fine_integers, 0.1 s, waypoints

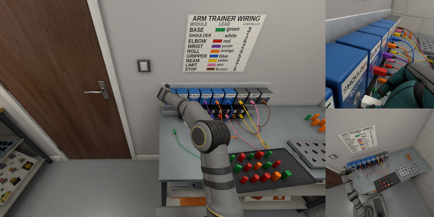R 662 30 180, 60 -4 -80, -7 -100 0, 3, tips 13 27 105, 13 49 105, 6 37 55. Base. Camera 25 158 667, 77 -1 -63, -1 -100 0
66199,2995,18031,29575,-1035,9797,292,1319,2741,10454,1326,4886,10548,553,3699,5484,0,0,0

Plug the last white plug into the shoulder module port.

66413,3013,18070,29570,-1031,9819,33,1411,3361,10304,1423,4268,10359,547,3742,5415,10,44,0
